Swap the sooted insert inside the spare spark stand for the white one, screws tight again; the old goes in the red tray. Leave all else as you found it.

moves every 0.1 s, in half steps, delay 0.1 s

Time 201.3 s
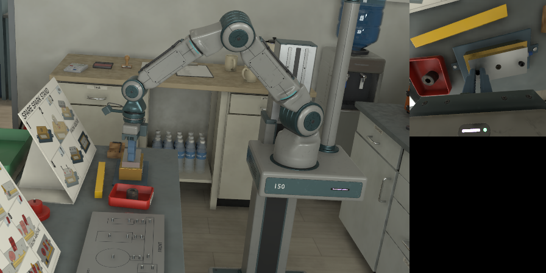C520 R457671640500600500519500598008e528561634

R500500500498628500500
R500500500498626500500
R500500500500626500500
R500500500500628500500
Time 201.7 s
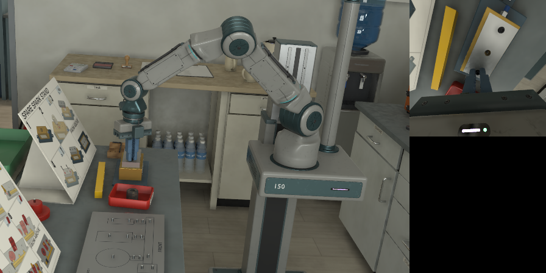C520 R457671640500600500588500547008e529564625

R500500500500628500500
R500500500500628500500
R500500500500628500500
R500500500500628500500
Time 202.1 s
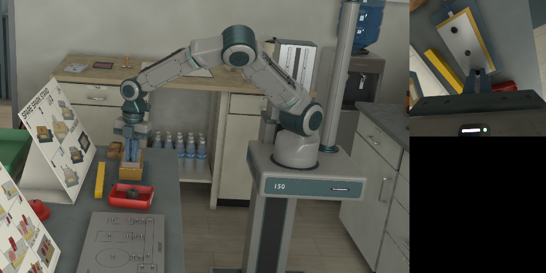C520 R457671640500600500587500450008e530571615

R500500500500620500500
R500500500500578500500
R500500498500532500500
hold
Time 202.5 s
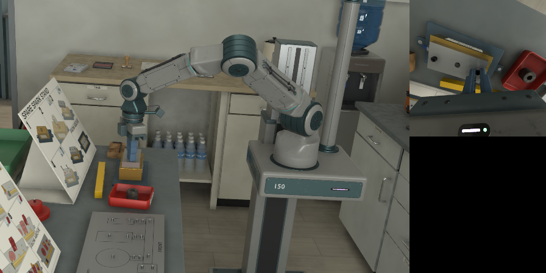C520 R457671640500600500547500411008e530574610

hold
R500500500500450500510
R500500500500400500507
R500500500500372500500
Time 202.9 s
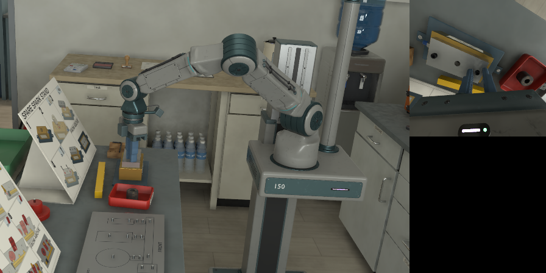C520 R457671639500600500572500430015e530572613

R502500500500372500500
R502500500500372500500e497476536
R500498502500372500500
R500500500500372500500
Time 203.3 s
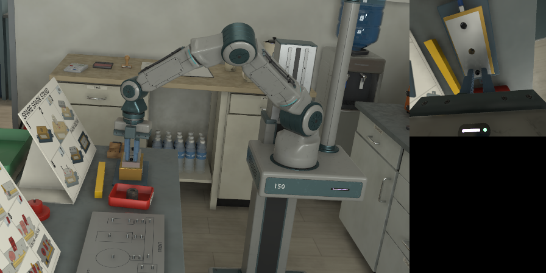C520 R457671640500600500599500513015e530567620

R500500500500372500500
R500500500500372500500
R500498500500372500500
R500498500502372500500
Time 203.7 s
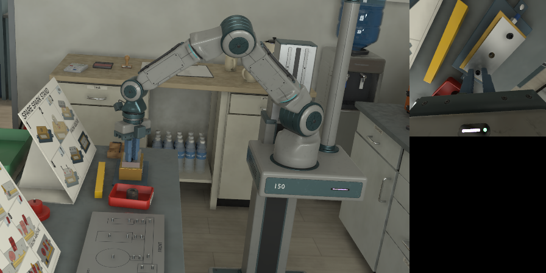C520 R457671639500600500561500579015e529564627

R500500500502372500500
R500500500500372500500
R500500500500372500500
R500498500500372500500
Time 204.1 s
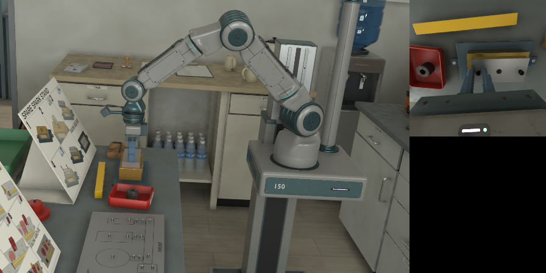C520 R457671640500600500476500597015e528561636

R502498499502372500500
R500500500502374500500
R500500500500374500500
R500500500500372500500
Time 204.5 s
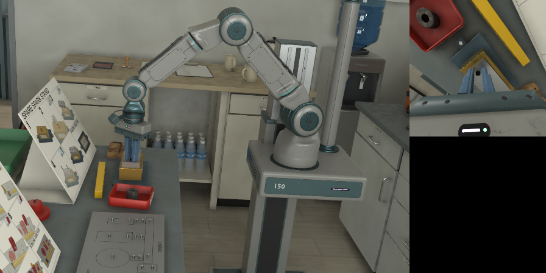C520 R457671639500600500405500532015e527559646

R500500500500372500500
R502500500502372500500
R500500500502372500500
R500500500500372500500
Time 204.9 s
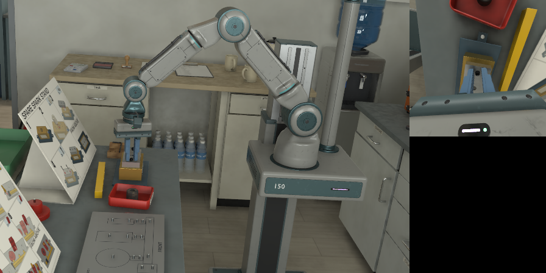C520 R457671640500600501411500455015e526559652

R500500500500382500500
R500500500500422500500
hold
hold
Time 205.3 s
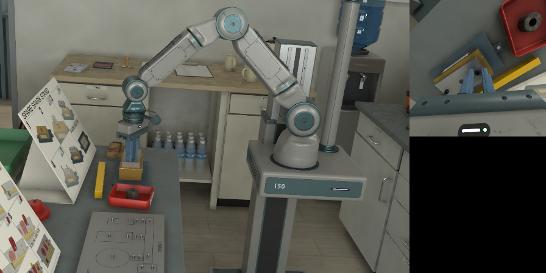C520 R457671639500600500459500409015e525560659

hold
R501500502500550500485
R502500500500600500500
R500500498498626500500
